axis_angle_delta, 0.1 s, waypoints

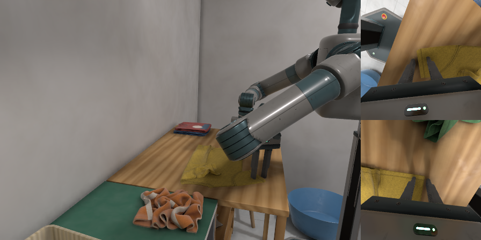R 417 -165 773, 5 0 -100, -100 -7 -5, 36. L 320 118 774, 5 3 -100, 80 59 6, 40. Base. Camera 335 1186 1254, 28 -93 -24, -96 -29 1

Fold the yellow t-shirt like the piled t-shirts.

right position: 0.2 0.1 -0.2; rotation: -0.07 -0.98 -0.18 0.4; gripper: 2.5
left position: 0.2 0.1 -0.2; rotation: -0.17 -0.52 -0.84 0.5; gripper: 2.5
base: 0.0 0.0 0.0
